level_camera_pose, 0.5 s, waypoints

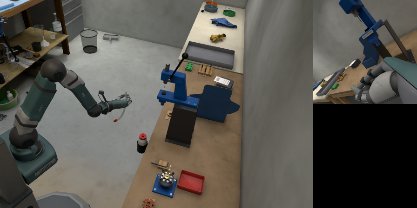R -101 957 1148, 19 18 96, 97 8 -21, 5, tips 14 36 125, 22 55 126, 4 58 126. Base. Camera 1169, 6 66 75, 100 -9 0
R475739537519518596597508479005t500500500i500500500m500500500 B500500500

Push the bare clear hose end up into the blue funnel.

R506748529536506593593511464000t502523491i499486494m501491496
